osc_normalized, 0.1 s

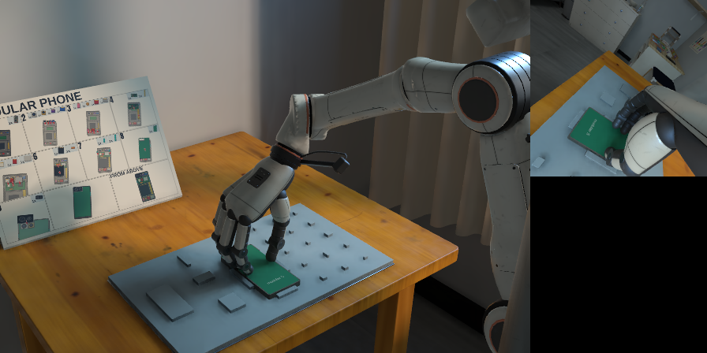R 491 269 793, 0 0 -100, -25 97 0, 39, tips 22 36 176, 30 97 177, 6 97 178, -17 99 173, -39 102 155. Camera -494 671 1511, 82 -35 -45, -39 -92 0

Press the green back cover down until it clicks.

[0.002, 0.002, 0.035, 0.000, 0.000, 0.000, 0.51, 0.000, 0.000, 0.000, 0.000, 0.000, 0.000, 0.000, 0.000, 0.000, 0.000, 0.000, 0.000, 0.000, 0.000, 0.000]
